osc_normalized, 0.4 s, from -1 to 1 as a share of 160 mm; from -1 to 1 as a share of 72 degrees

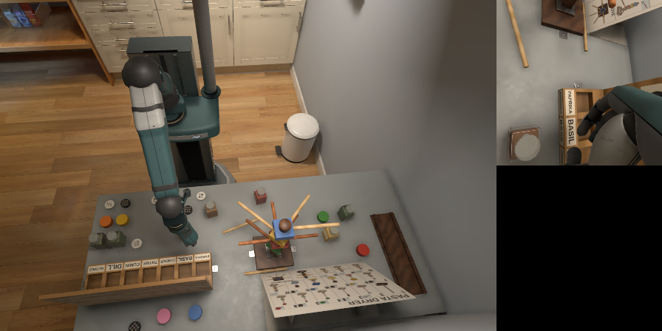R 551 49 158, -21 -42 -88, 66 60 -45, 10, tips 17 27 106, 18 61 107, 6 43 73. Base. Camera 841 231 1115, -51 7 -86, 9 100 3

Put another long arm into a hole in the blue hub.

[0.068, 0.454, -0.353, 0.102, -0.098, -0.157, 0.83, 0.001, 0.000, 0.000, 0.002, -0.002, 0.008, 0.000, 0.006, -0.004, 0.000, 0.000, 0.000]
